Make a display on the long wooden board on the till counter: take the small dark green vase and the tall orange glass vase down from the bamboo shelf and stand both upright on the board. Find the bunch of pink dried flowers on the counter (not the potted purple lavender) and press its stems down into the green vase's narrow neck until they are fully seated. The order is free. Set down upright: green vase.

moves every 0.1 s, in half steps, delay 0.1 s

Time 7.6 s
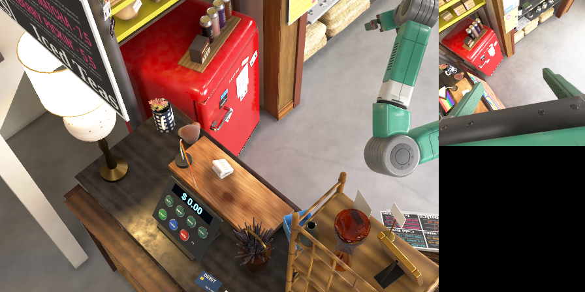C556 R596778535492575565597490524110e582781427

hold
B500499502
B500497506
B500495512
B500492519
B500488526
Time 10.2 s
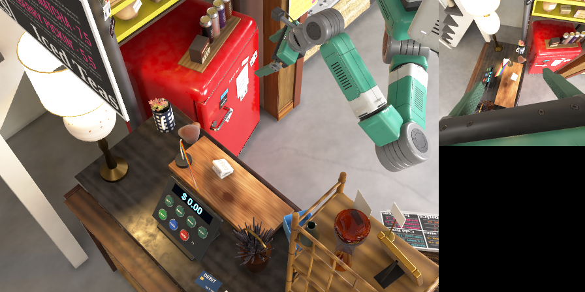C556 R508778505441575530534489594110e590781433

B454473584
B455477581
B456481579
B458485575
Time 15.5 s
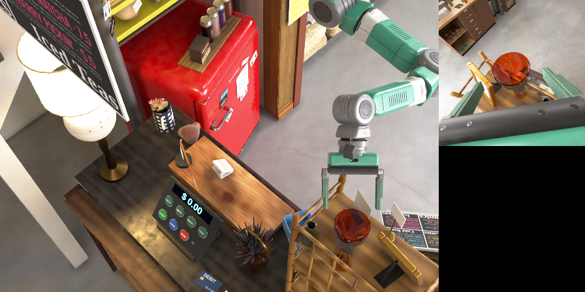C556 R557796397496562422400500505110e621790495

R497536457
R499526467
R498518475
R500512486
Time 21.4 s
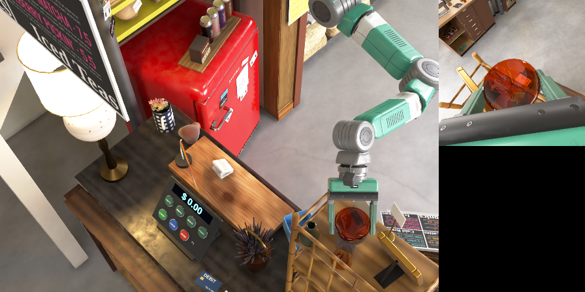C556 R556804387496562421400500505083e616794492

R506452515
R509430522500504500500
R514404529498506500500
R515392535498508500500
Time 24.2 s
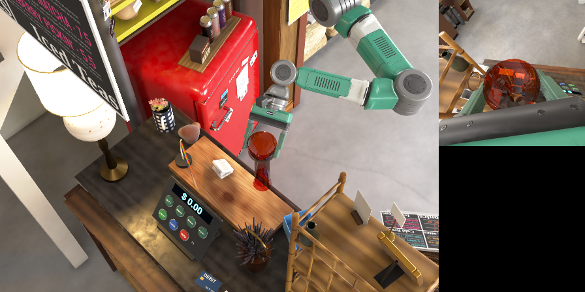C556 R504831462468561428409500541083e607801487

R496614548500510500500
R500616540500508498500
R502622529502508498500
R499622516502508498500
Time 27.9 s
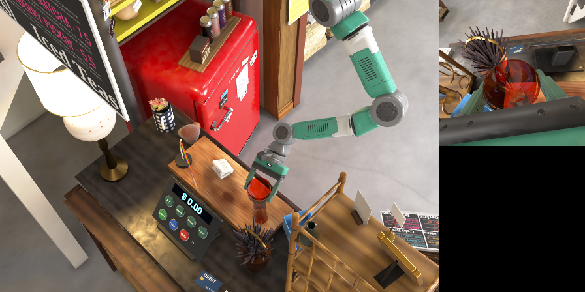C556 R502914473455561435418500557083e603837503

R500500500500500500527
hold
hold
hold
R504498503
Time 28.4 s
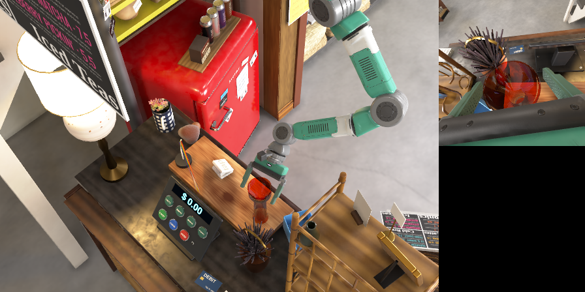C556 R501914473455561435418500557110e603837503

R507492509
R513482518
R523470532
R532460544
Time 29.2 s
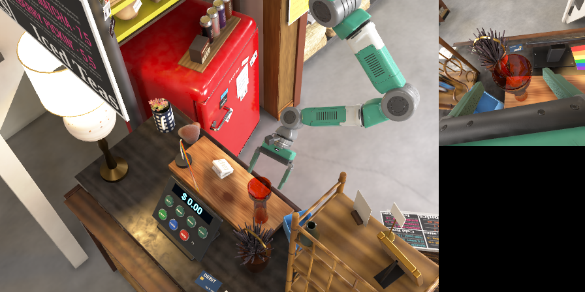C556 R509904483455561435418500557110e612832505

hold
hold
R500500500
hold
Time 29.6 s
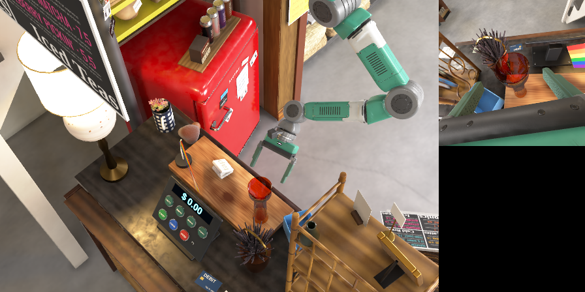C556 R511901486455561435417500557110e614830506

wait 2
R501492496500498500460
R500480490500496500460
R501462480500494500460
R501444470502492498460
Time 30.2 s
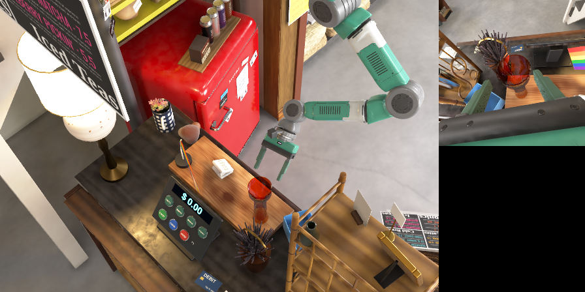C556 R511898484457561434416500555060e614829505

R503422458502490498474
R502406452502488500500
R503398446500486500500
R503396444500484500500
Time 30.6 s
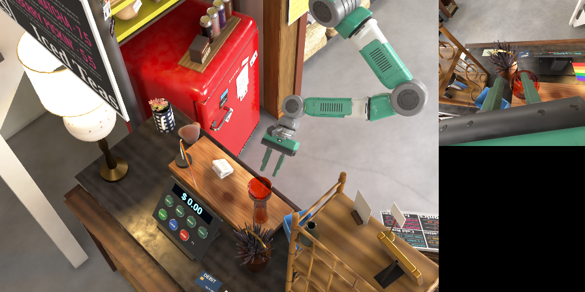C556 R511884477461563432413500549034e615823502

R503396444500484498500
R505394446500486498500
R505394444500486500500
R509396445502486500500
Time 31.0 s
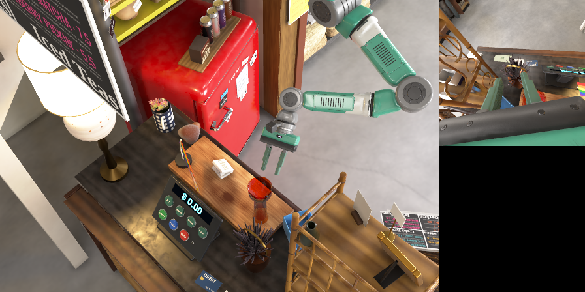C556 R512863466469563429409500540034e615814497

R514400439502488500500
R522402439502492498500e515440494
R533408434
R541412432502498498500
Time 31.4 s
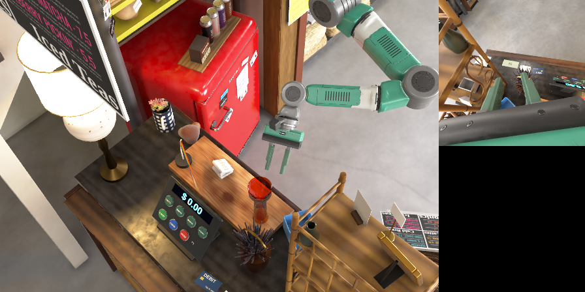C556 R516842453474565428406500534034e618800494

R549420431502502498500
R556426430502506498500
R566436429502510498500
R572442428502514498500
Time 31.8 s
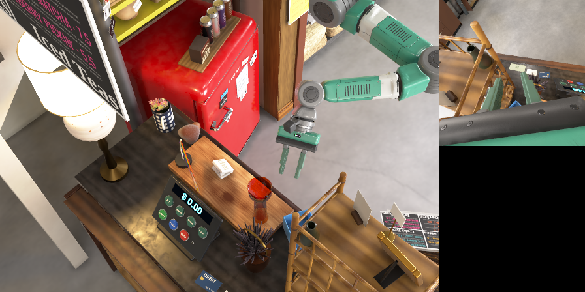C556 R525829441473566430407500536034e624790498

R576448431504516499500
R576450431504516499500
R570462432504518501500
R557476434502520500500
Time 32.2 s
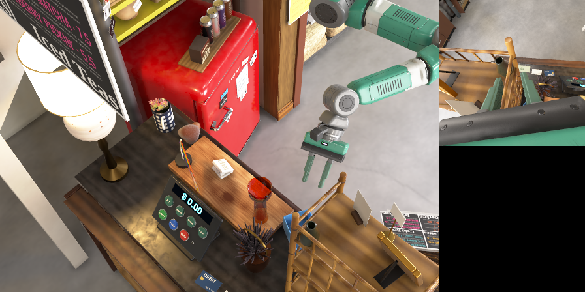C556 R540819428467569435411500545034e634779508

R534502441502522500500
R508526447500522498500
R487548455500522498500
R477554464500520500500
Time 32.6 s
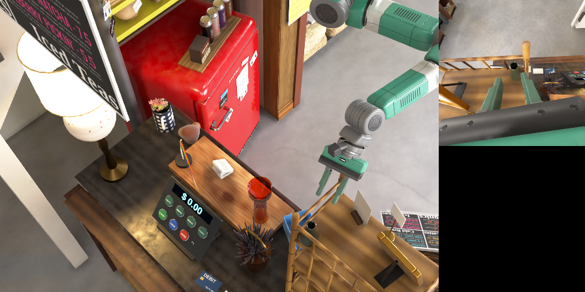C556 R545821417459570441418500557034e635777510

R479546476500516500500
R486530486500510500500
R491514494
hold
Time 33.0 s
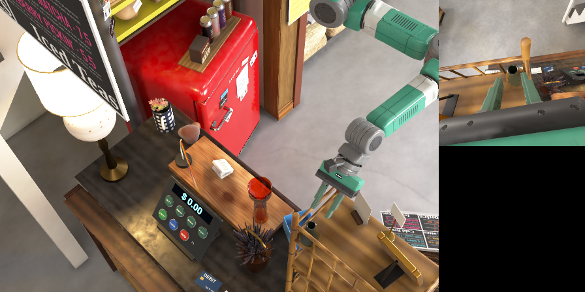C556 R542828412453570446424500565034e631784505

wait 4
R502500500
hold
hold
hold
R497506495
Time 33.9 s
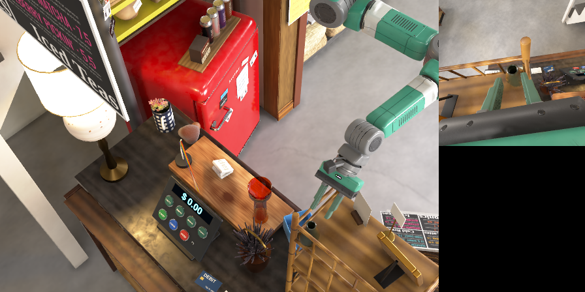C556 R542829413453570446424500565034e631784505

R491512491
R484522483
R479528478
R477532476
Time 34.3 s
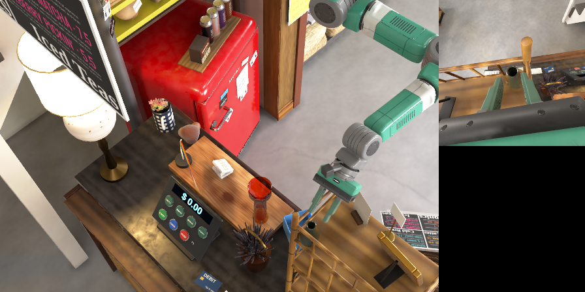C556 R540831410453570446424500565034e630785503

R481528477
R485522481
R490516486
R493510493
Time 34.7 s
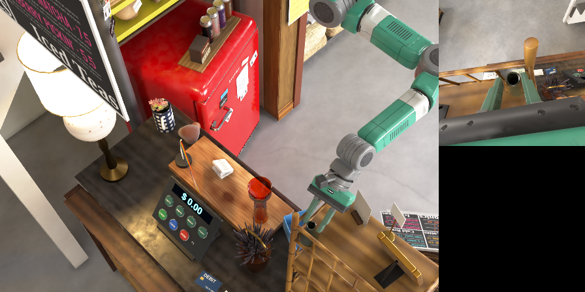C556 R536836406453570446424500565034e626789499

hold
hold
R500500500500500500479
hold
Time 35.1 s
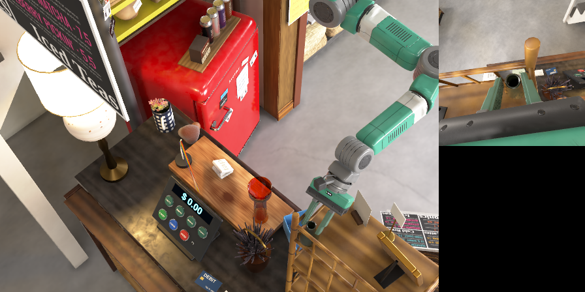C556 R536837406453570446424500565026e625790498

hold
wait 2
R500500500
hold
hold
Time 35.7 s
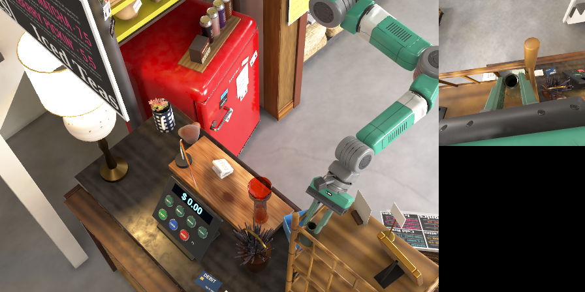C556 R536837406453570446424500565026e625790498

Re498486498
Re500464498
Re498452498
R502498500e495454495
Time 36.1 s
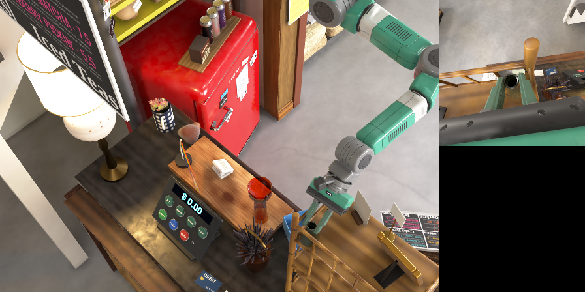C556 R536837406453569446424500565026e625787498

R506490501e502464502
R514476500
R526456502
R538434502
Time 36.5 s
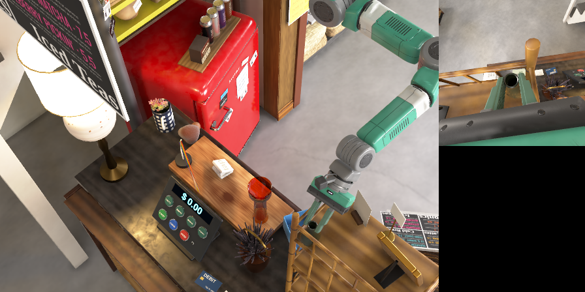C556 R537836406453570446424500565025e625780498

R550414502
R556404505e529456537
R551406508498498500500e527468535
R538416514e526522526
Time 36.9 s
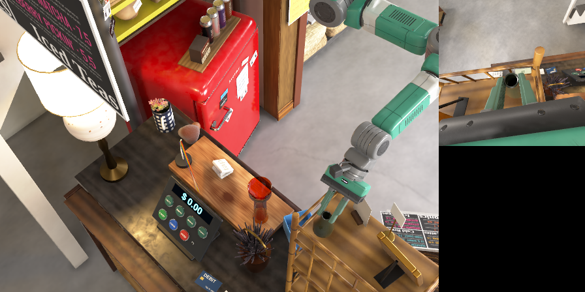C556 R546821407453570446424500565025e629774504

R518438529e525536522
R497462546
R471480568
R450492585
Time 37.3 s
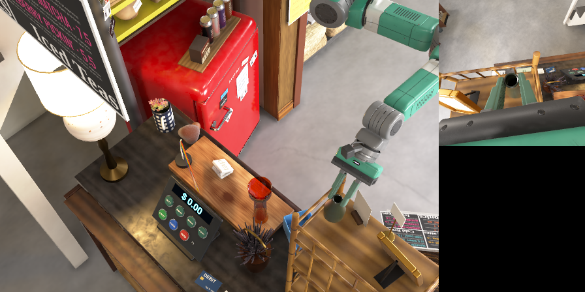C556 R550808412454570445423501564025e634776509

R440502598502498500500e509474518
R435502603e506474513
R435504605e499476506
R433506603500500502500e496484499
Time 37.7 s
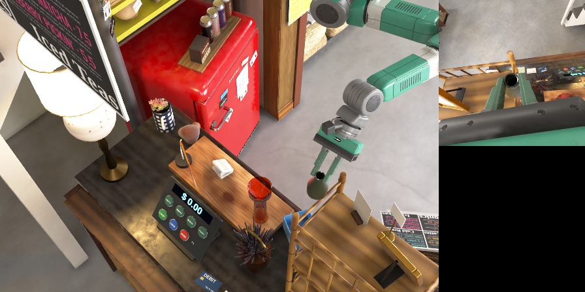C556 R539808429455570444422500563025e636771513

R431514600
R428524596
R427540588500498500500
R427554579
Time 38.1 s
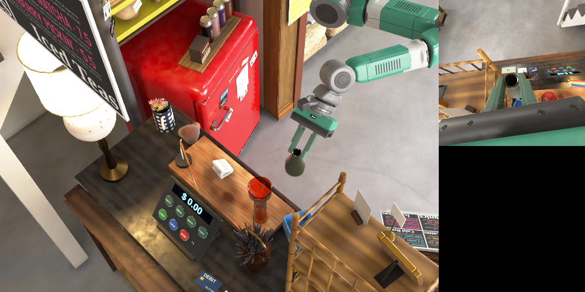C556 R526810449455569444422500563025e634770511

R426570569
R430580558502500500500
R433588550
R438592549
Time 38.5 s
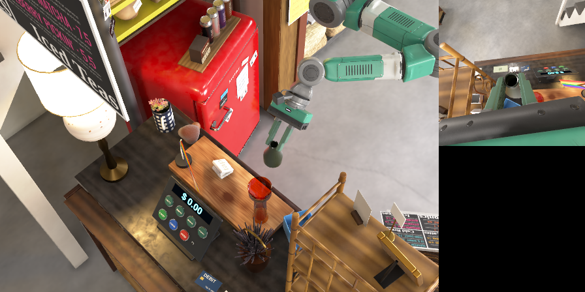C556 R512823462455569443422500562025e625777498

R441594551500498500500
R445594554
R448594559
R453594563
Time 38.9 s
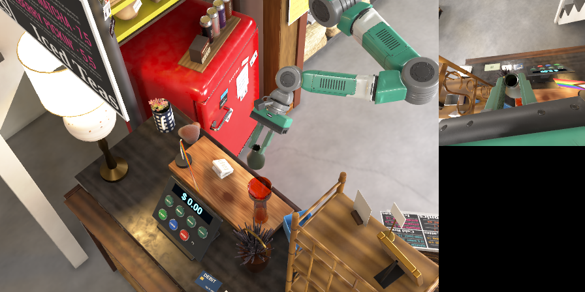C556 R500841471456569443421500561025e611791488

R459594568502498500500
R465594569
R469594570
R471598568
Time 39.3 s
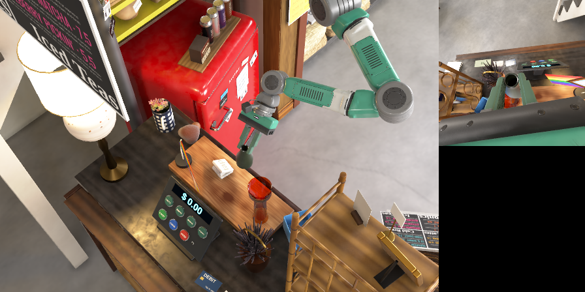C556 R492859483456569443420500561025e597808484

R474600563
R476604559500498500500
R482608552
R483612546
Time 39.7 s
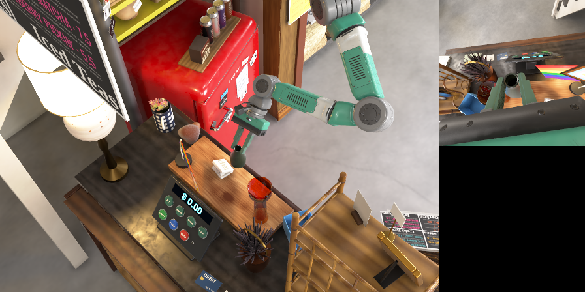C556 R486879496457569442420500560025e586824486

R486614536
R489618531
R492620523502498498500
R496620515
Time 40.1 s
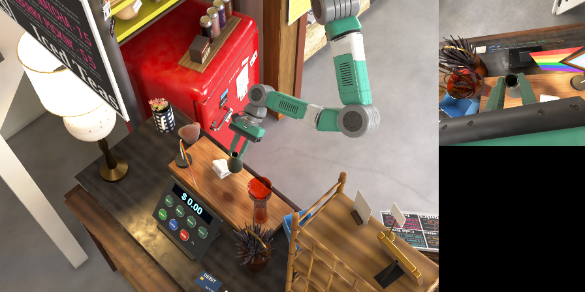C556 R483901503457569442420500560025e578836492

R497618508
R502616502500500500500
R502604500
R502592500500498500500
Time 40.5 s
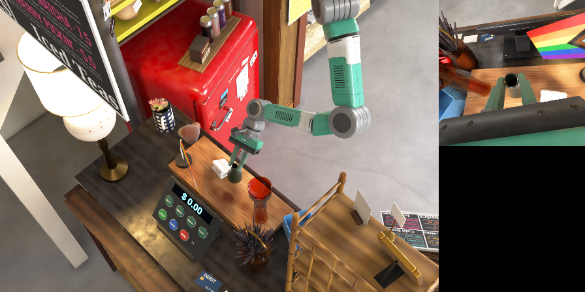C556 R482927505458569442419500559025e573847501

R500578500
R502566500
R502548500
R500530500
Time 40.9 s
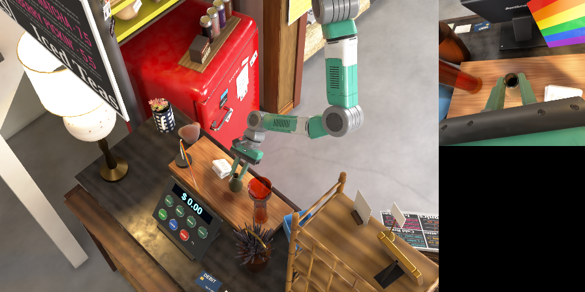C556 R482941505458569441419500558025e570852505

R500514500
hold
hold
hold
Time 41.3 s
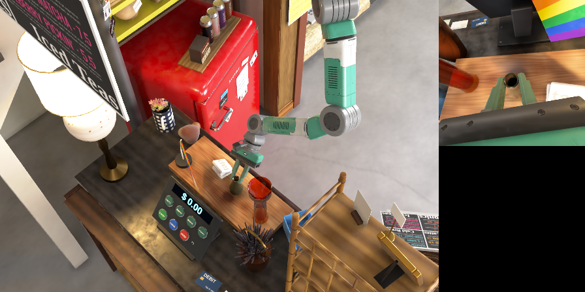C556 R482945505458570442419500558025e569853507

hold
R500500500
R500504500
R500508500
R500510500
R500510500
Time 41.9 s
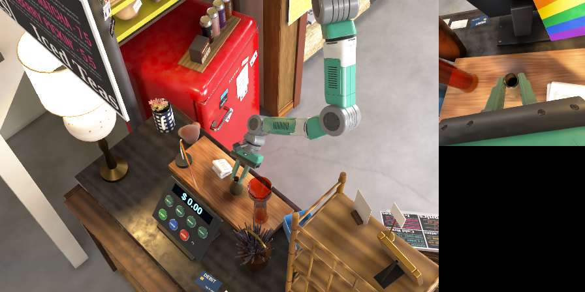C556 R482946505458569442419500558025e569854507

R500510500
R500510500
R500498500
R502498502
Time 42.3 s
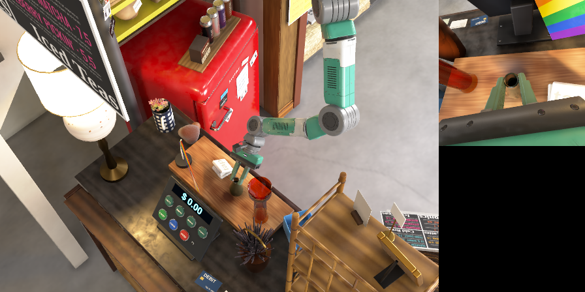C556 R482947505458569441419501558025e568854508

hold
hold
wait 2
R500500500500500500519
hold
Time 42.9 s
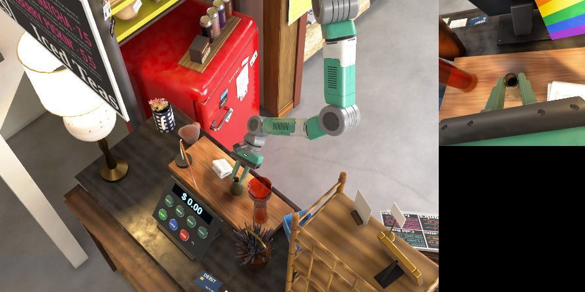C556 R482947505458570442419500558025e569854508

hold
hold
R500498502
R503494505
R507488509
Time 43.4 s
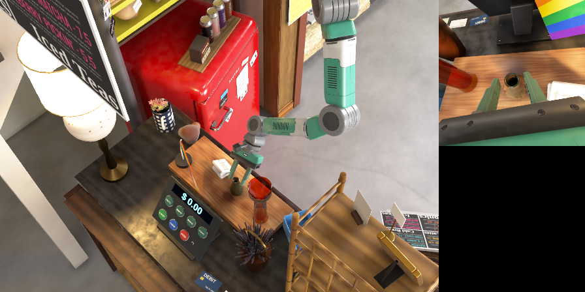C556 R482947505458570442419500558044e569854508

R516478517
R518472525
R522468528
R518470525
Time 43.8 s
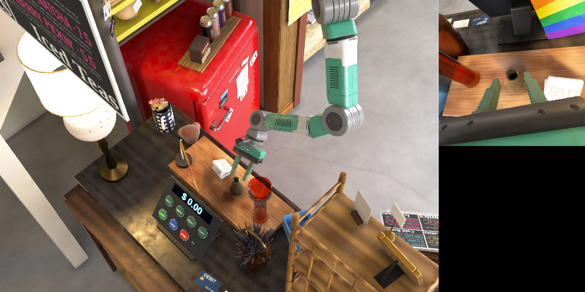C556 R485942509458570442419500558044e571853507

R513476518
R507486509
R503494505
hold
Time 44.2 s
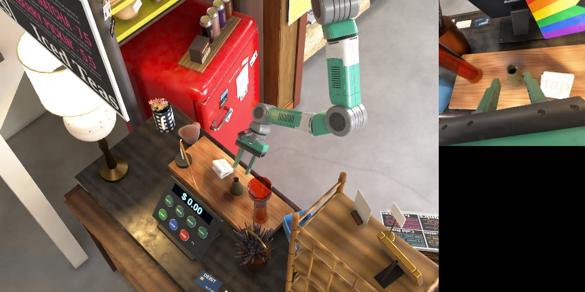C556 R488938512458570442419500558044e573852506

hold
hold
R497494506500502500540
R492486515500506500540
R483470530500512502540
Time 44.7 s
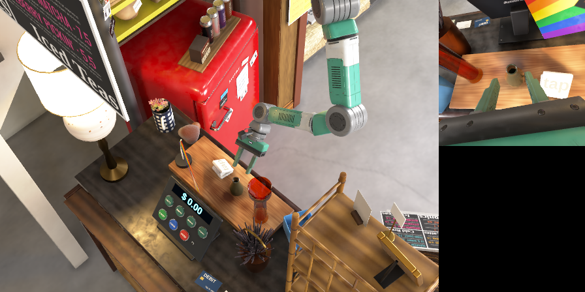C556 R487937513458570442419500559059e573852506

R477456545500518502522
R468440564499526504500
R460430575497530504500
R450430583497534506500
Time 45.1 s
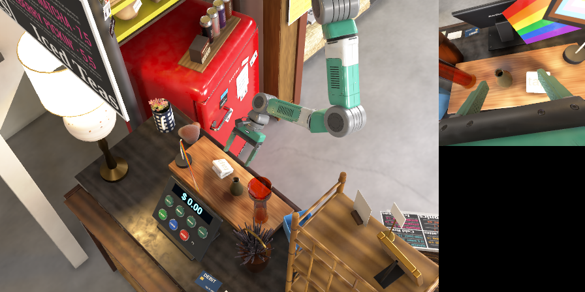C556 R482928523449569448428499569092e572850504

R443434590497536506500
R436446595499536504500
R430458596499536504500
R422474595499536504500
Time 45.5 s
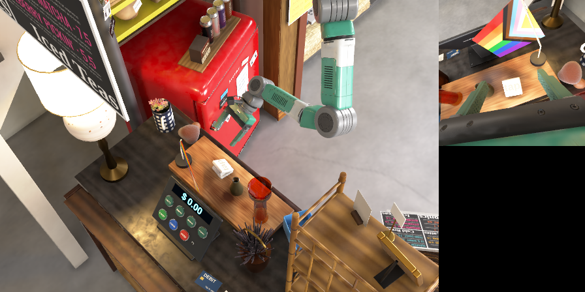C556 R471916540437566460446498584092e564849502

R418484594497536506500
R416490594499534506500
R416494594499534506500
R414496594499534504500
